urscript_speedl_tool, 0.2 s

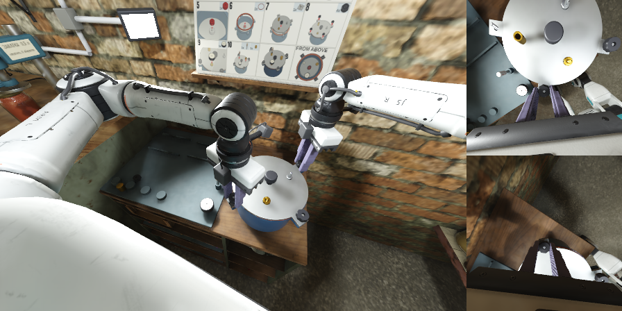R 229 396 344, 0 100 0, 11 0 -99, 28. L 1 396 216, -1 100 -1, 72 0 -69, 30. Base. Head 25 46. Camera 564, 0 72 69, 100 0 0

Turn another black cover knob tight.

speedl(in_tool([-0.001, 0.003, 0.001, 0.00, 0.00, 2.09]), a=5) # right
rq_move(224) # right
speedl(in_tool([0.003, -0.001, 0.000, -0.02, -0.02, 2.11]), a=5) # left
rq_move(224) # left
set_base([0.000, 0.000, 0.00])
set_head([0.00, 0.00])
